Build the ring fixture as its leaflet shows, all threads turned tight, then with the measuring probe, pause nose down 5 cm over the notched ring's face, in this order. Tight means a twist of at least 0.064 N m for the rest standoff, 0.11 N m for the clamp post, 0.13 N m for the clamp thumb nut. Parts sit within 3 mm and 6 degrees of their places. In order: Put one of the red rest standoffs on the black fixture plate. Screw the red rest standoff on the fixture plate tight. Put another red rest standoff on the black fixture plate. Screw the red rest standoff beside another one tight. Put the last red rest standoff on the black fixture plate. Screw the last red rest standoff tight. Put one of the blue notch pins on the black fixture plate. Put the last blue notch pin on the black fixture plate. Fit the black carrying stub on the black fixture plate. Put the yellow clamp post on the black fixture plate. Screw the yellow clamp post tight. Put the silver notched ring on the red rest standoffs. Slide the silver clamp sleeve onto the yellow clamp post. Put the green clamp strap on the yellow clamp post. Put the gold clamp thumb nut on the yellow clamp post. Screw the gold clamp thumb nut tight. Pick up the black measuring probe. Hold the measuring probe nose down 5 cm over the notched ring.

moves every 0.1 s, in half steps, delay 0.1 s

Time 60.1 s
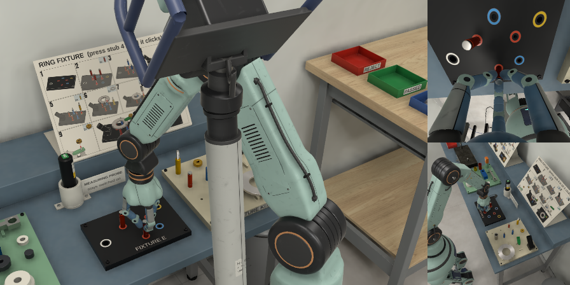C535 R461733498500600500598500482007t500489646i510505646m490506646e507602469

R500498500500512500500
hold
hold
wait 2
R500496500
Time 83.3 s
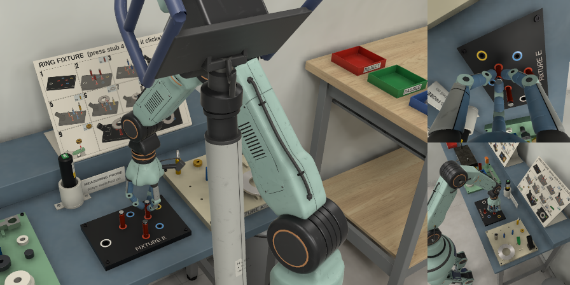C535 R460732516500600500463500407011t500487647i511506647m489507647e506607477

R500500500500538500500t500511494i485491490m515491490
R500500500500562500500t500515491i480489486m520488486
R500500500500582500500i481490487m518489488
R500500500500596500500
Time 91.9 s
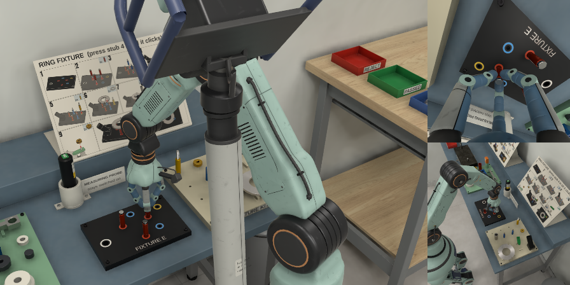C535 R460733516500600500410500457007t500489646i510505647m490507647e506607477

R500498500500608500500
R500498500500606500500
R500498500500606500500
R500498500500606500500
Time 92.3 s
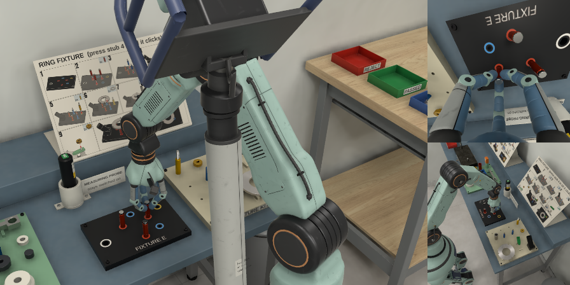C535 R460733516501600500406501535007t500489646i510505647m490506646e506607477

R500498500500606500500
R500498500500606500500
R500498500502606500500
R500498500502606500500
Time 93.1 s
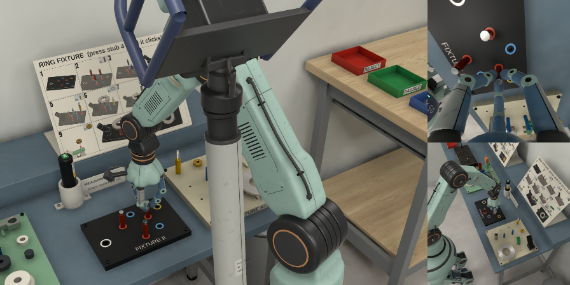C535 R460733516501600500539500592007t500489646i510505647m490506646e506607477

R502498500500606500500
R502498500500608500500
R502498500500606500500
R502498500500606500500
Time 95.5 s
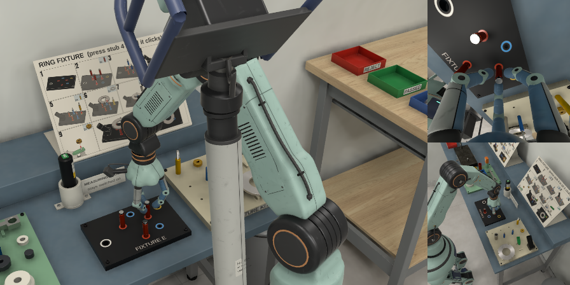C535 R460733516500600501528499596023t500481646i517510647m483509646e506607477

R500500500500386500500
R500500500500386500500
R500500500500384500500
R500500500500384500500
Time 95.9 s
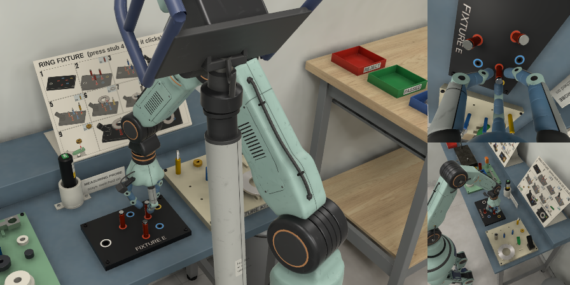C535 R460733516500600500436500577023t500481646i517510647m483509646e506607477

R500500500500388500500
R500500500500386500500
R500500500500386500500
R500500500500386500500
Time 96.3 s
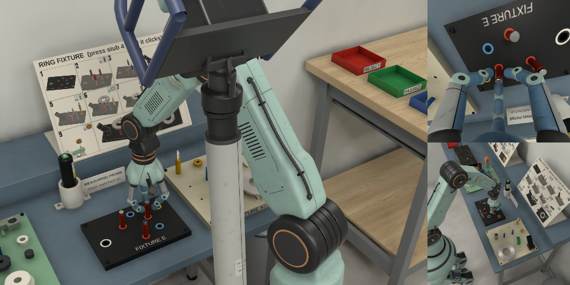C535 R460733516500600500400500501023t500481646i517510647m483509646e506607477

R500500500500386500500
R500500500500386500500
R500500500500390500500
R500500500500406500500
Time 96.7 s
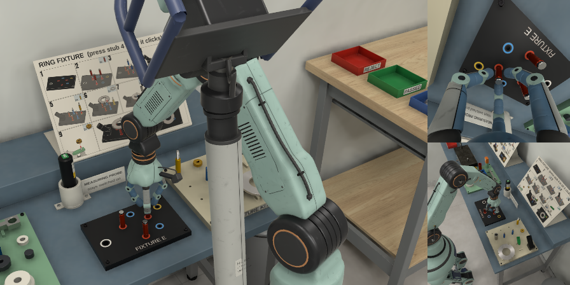C535 R460733516500600500434500425023t500481646i517510647m483509646e506607477

R500500500500428500500
R500500500502460500500
hold
hold
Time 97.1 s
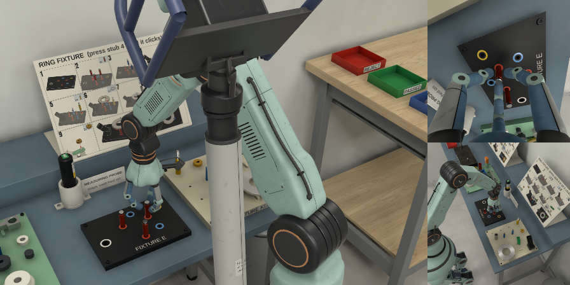C535 R460733516500600500474500404022t500481646i517510647m483509646e506607477

hold
hold
R500500500500504500500t500505500i496497500m504498500
R500500500500510500500
R500500500500512500500t500505500i496497500
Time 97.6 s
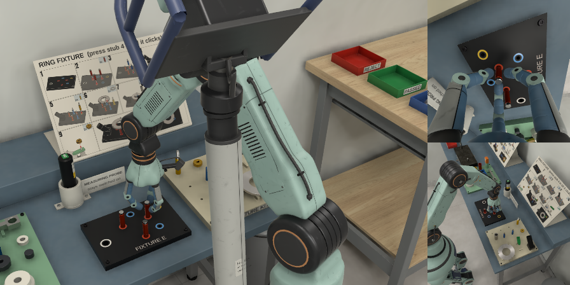C535 R460733516500600500471501404019t500483647i515509647m485509646e506607477

R500500500500510500500t500505500i495498500m504498500
R500500500500510500500t500505500i495498500m504498500
R500500500500514500500t500499500i495498500m504498500
R500500500498524500500t500505497i494496496m506497497
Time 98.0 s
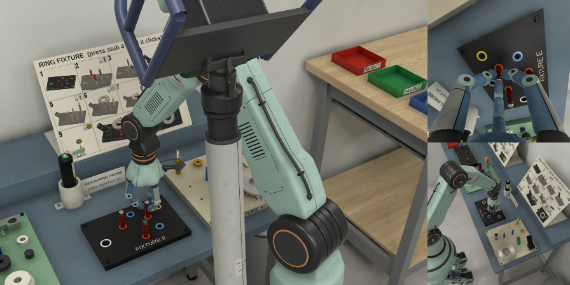C535 R460733516500600501463501407010t500488647i511506647m488507647e506607477

R500500500498538500500t500515491i482489487m517490488
R500500500500560500500t500524485i472485477m527484478
R500500500500584500500t500526484i470484474m529482475
R500498500500600500500t500525484
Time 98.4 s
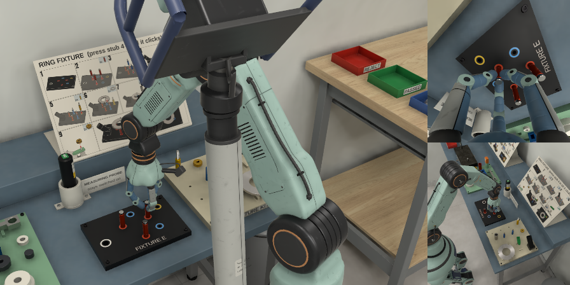C535 R460733516500600500432500427006t500489646i510505646m490507646e506607478

R500498500500606500500i470484475
R500498500500608500500t500524485
R500498500500612500500m528481476
R500498500500612500500
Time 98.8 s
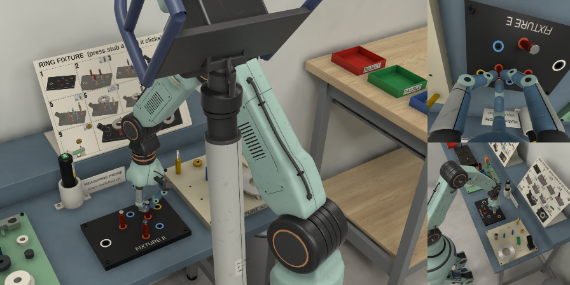C535 R460733516500600500400500499006t500490646i510505646m490507646e506607477

R500498500500610500500
R500498502500612500500
R500498502500612500500
R500498500500612500500
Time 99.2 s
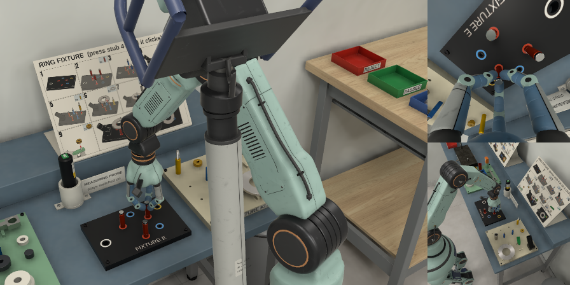C535 R460733516500600500433500574006t500489646i510505646m490507646e505607477

R502498500500612500500
R502498500500610500500
R502498500500612500500
R502498500500612500500
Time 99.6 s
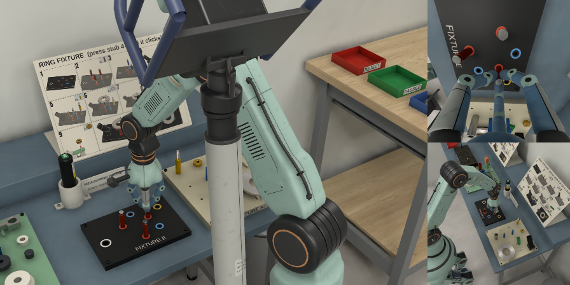C535 R460733516500600500501500600006t500489646i510505646m490507646e505607478

R502498500500610500500
R502498500500600500500
R502498500500590500500i470485475m527480476
R502498500500578500500
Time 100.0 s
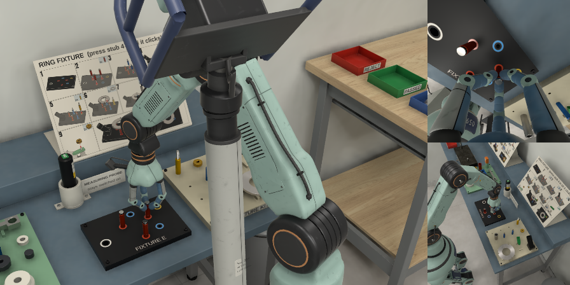C535 R460733516500600500579500562006t500489646i510504646m491507646e506607478

R502498500500572500500
R502498500500566500500
R502498500500560500500i467489475m523477476
R500498500500556498500i466491475m522475477
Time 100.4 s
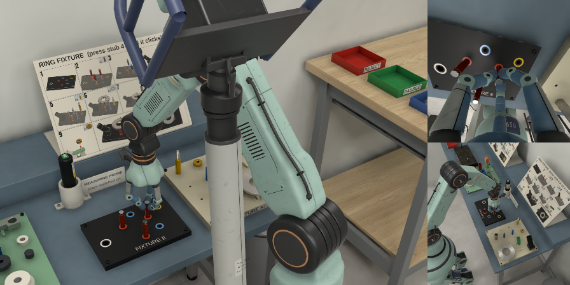C535 R460733516500600500599500513006t500489646i512501646m494509645e506607478

R500498502500552498500
R502498502500550500500t501524484i465493474m520474477
R502498502502548500500
R502498502502540500500t501524485i464495475m520473477
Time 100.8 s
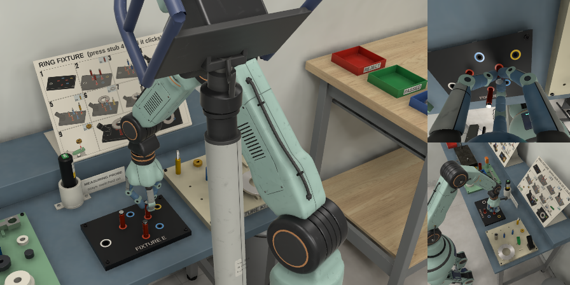C535 R460733516500600500597500474006t500489646i512500645m494509645e505607478

R502498500500534500500
R502498498500520500500t501524484i466497476m519471476
Rt501522486i468499480m516471479
Rt501524484i466498477m519469476
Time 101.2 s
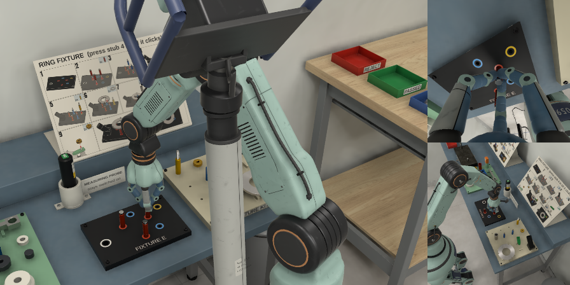C535 R460733516500600500589500455006t500489646i510499645m494510645e506607478

Rt501525484i465499477m518468475
Rt502525484
Rt502524484i465500477m518467475
R500494498t501519489i472498483m516474482
R500482498t500507497i491499496m506492496
R500466498500498500500t500499500i501500500m499500500
R504436503500494500500t500497500i502502500m498501500
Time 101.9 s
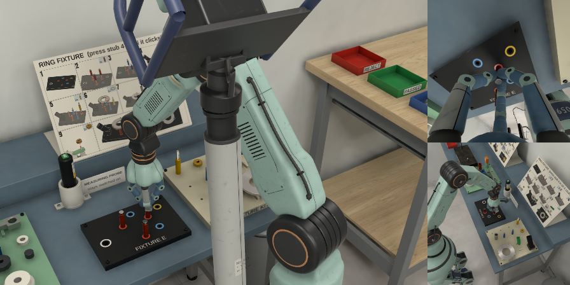C535 R460731516500600500590500456008t500488647i511500646m493511646e507606476

R511418508504484503500t500496499i504502499m497502499
R529430524511452506500t500492500i507507501m492502501
R546450543519418507500i506508501m491501501
R559468555528402504500i504507502m493499501
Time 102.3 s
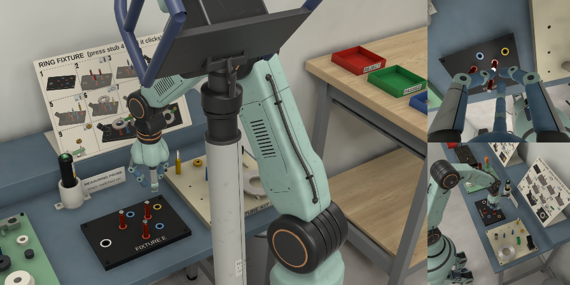C535 R466716522495600508599506490020t500481646i516505646m487512646e517598470

R564480560532398501500i502505501
R564488562529398494500t500499500m498499500
R565494564522396487500
R563500564511398479500m499500500
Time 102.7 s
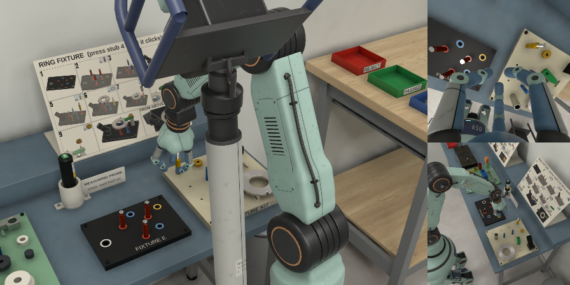C535 R480713535486597520578498563025t500479646i518510647m483510646e526595469

R561502564504400474500
R559508563494398473500
R558514563486398472500
R554532558485408478500
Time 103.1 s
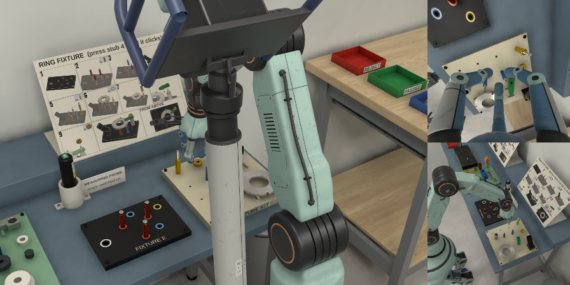C535 R494714549494600508511493599026t500479646i518510647m482511646e525600480

R546550547488422484500
R528562526493452491500
R511568510
R502556502
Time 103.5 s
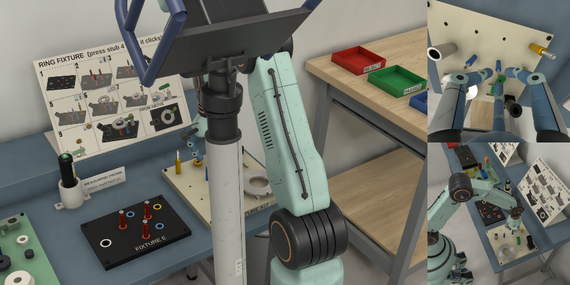C535 R500727555500600500473500596026t500479646i518510647m482511646e523609492

R500536500500500500500
R500516498
R500504498
hold
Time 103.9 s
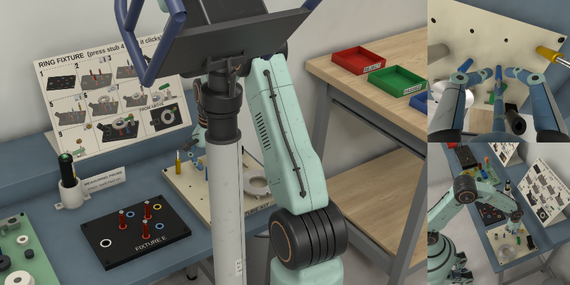C535 R500732555500600500473500596026t500479646i518510647m482511646e522611495

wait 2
R498500500t500504500i495498500m504498500
hold
Rt500504500i495498500m504497500
Rt500504500i495497500m504497500
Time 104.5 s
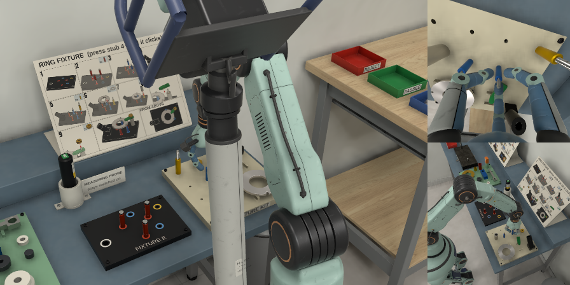C535 R500732555500600500473500596019t500483646i515509647m485509646e522611494

Rt500504500i496497500m504497500
Rt500504501i495497500m504498500
Rt500504501i497498500m505497500
Rt500503498i494497497m505497497
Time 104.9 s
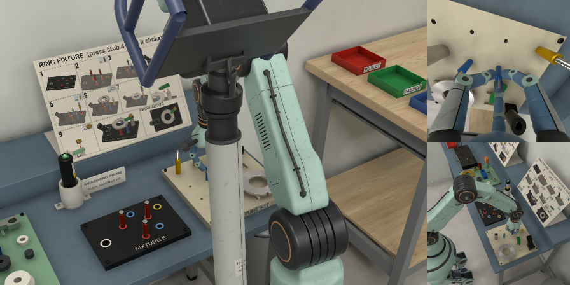C535 R500732555500600500473500596011t500486647i511507648m488507647e522611494

Rt500509494i487492491m512493492
R500500500t500514491i480488486m519489487
R500490500t500515491i480489486m519489487
R498476498i481489487
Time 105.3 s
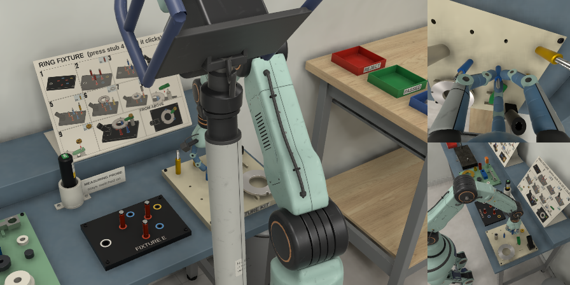C535 R500732555500600500473500596008t500487646i510506646m490505646e522611494

R489464490t500514492
R475456480
R445460462m519490488
R419472444
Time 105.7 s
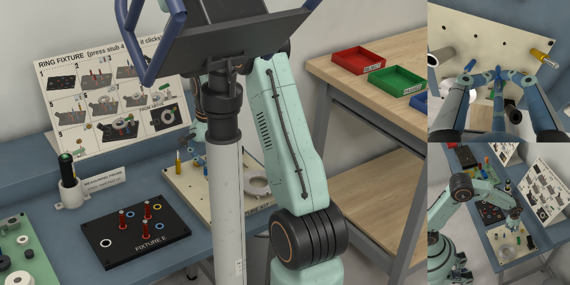C535 R498725553500600500473500596008t500488646i510506646m490505646e523607490

R407484434
R405490432
R405496432
R405500432
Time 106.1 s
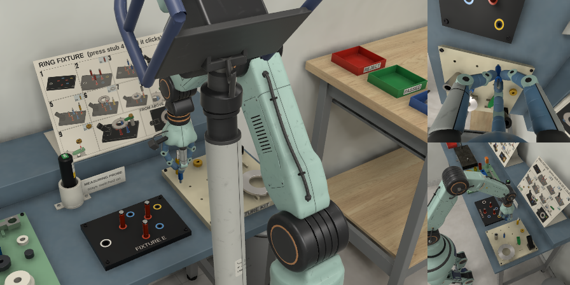C535 R476720538501600500473500596008t500488645i510506646m490506646e515604481

R405504432
R407508434
R416518441
R432528452
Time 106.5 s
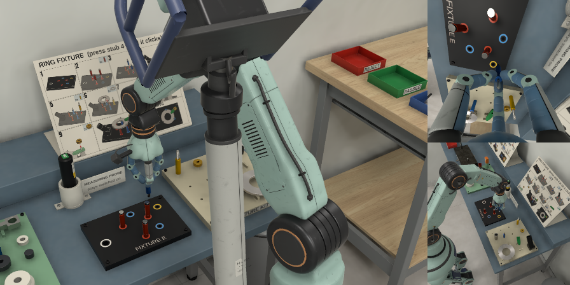C535 R455721523501600500473500596008t500488645i510506646m490506646e505607477

R462532472
R487530492
R500518500
R502506500
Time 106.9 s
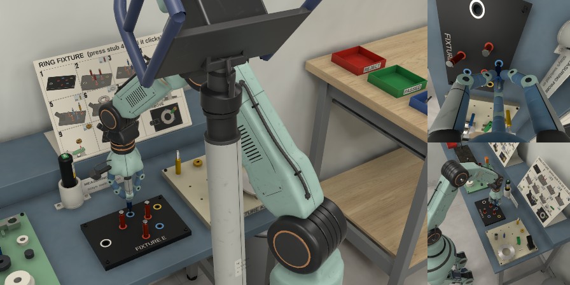C535 R448728518500600500473500596008t500488645i510506646m490506646e501610478

hold
hold
hold
R500502502502500502500
R500506502504500503500
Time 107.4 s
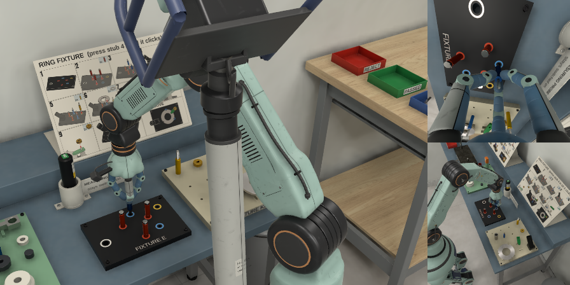C535 R448728518499600500473499596008t500488645i510506646m490506646e501610478

R500506500
R500506500
R500508500
R500510500
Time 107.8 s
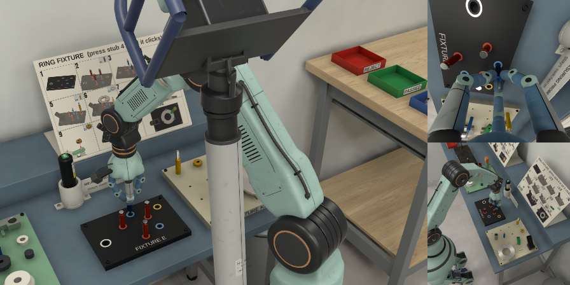C535 R448730518499600501473498596007t500487646i509507646m490505646e501610478

R500512500i482487487m518490488
R502516500i485489489m510490492
R504520501i485494490m510490492
R506522501t500510495m509491493
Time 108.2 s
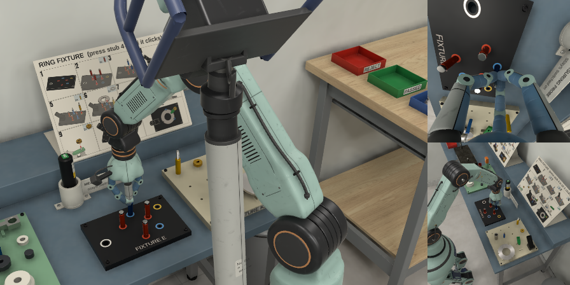C535 R447731518498600502473498596000t500491643i507500644m499504641e500611478

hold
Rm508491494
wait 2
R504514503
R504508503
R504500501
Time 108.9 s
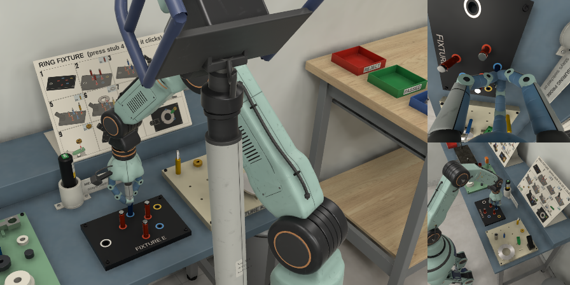C535 R447731518499600501473498596000t500491643i507500644m499505641e500611478

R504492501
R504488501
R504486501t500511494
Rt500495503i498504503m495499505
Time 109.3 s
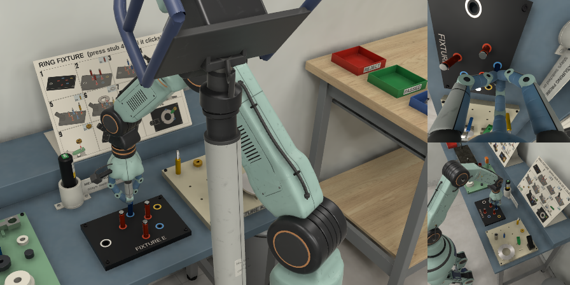C535 R448729518499600501473498596000t500491644i507500644m498505642e501610477

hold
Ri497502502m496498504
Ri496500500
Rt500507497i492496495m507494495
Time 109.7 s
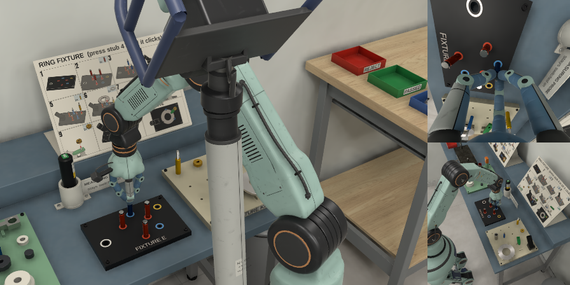C535 R448728518499600502473498596004t500486647i506503647m493505647e501609477

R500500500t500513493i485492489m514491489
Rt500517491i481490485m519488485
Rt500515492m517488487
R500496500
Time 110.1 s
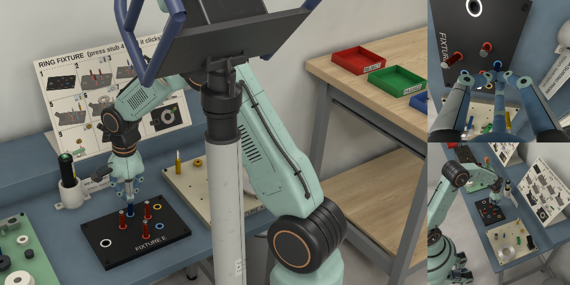C535 R448729518499600502473498596000t500491645i503498644m499505644e501610477

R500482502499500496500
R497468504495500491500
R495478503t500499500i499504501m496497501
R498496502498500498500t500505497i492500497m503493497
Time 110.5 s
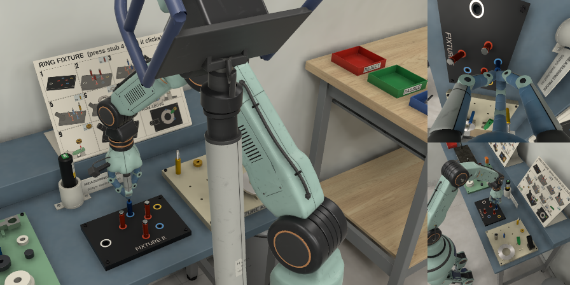C535 R447724519503600500473501596000t500488646i505498644m498506644e501610477

R500508500t500512493i485496491m511488491
R500512500t500516491i481494487m516486487
R500514500
R500514500t500515492
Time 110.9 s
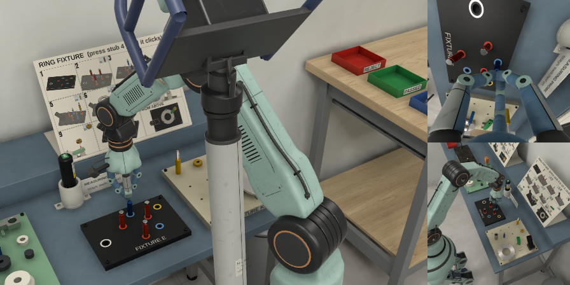C535 R447726519503600499473502596000t500490645i504497644m498505645e500611478

R500514500t500508496i488498494m509491493
R500514500t500507497i489499495m507492495
Rt500506497i491500496m505493496
Rt500506497i491500496m505493496
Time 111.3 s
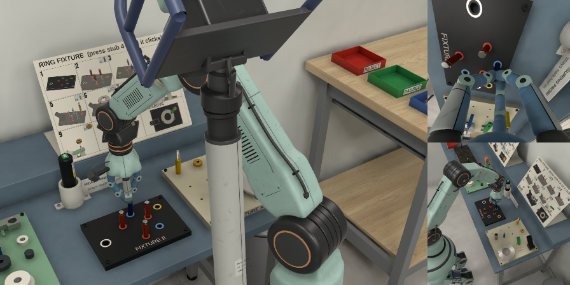C535 R447729519503600499473502596000t500488646i505498645m497506645e499612479

Rt500507497
hold
Ri492499496m505493496
Rt500503498i497502498m500496498
Rt500496499i506507500m492501500
Rt500491500i512511501m486504501
Ri512510502m487504502
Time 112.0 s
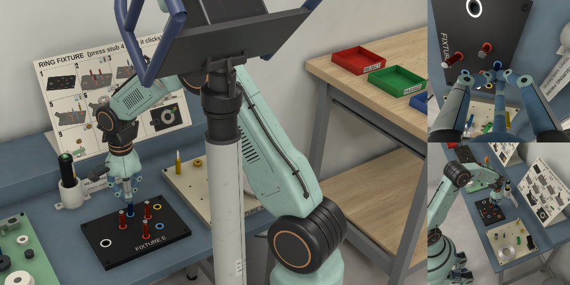C535 R447729519503600499473501596005t500486646i508501645m493506645e499612479

Ri508507502
Rm496502501
hold
R500498500i501501500
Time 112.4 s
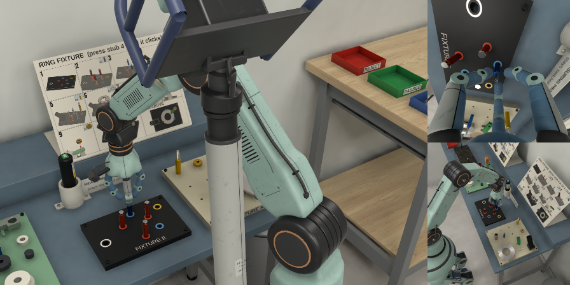C535 R447729519503600499473501596025t500479646i517510647m482510647e499612479

R500488500
R504472501
R517452507502508500500
R538440514505520505500
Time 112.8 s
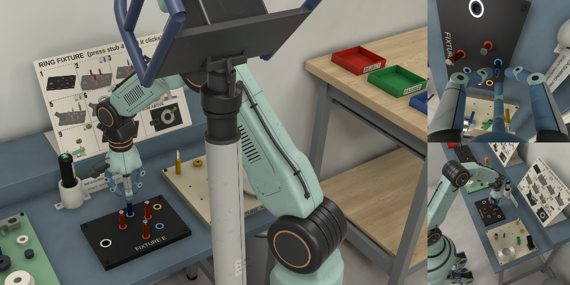C535 R448724519503600500474501597026t500479646i518511647m482510647e501610478

R569452524510542512500
R596472532515562518500
R606486536515570520500
R606492538511572520500
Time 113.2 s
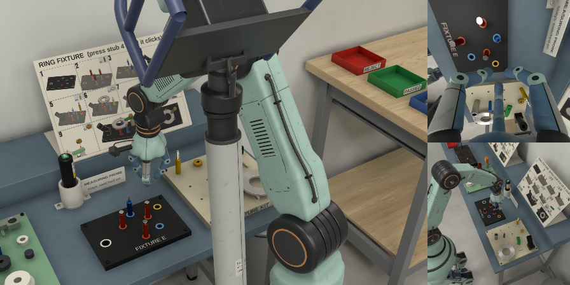C535 R467715526492599511517491598026t500479646i518511647m482510647e518598471

R605498540502572514500
R605502540493570507500
R605506542484570500500
R605512542477570493500
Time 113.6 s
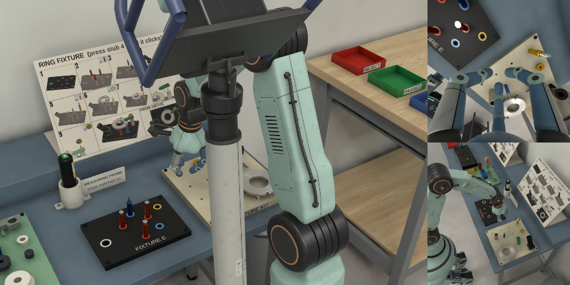C535 R490715534491599511566497575026t500479646i518511647m482510647e527595471

R599526539477566489500
R588540535483556489500
R553554522491532493500
R521562509
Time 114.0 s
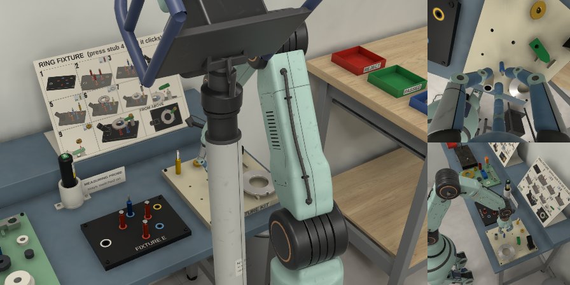C535 R508724541499600500590501544026t500479646i518511647m482510647e528600482

R502552500
R498532500502500498500
R500516500
hold
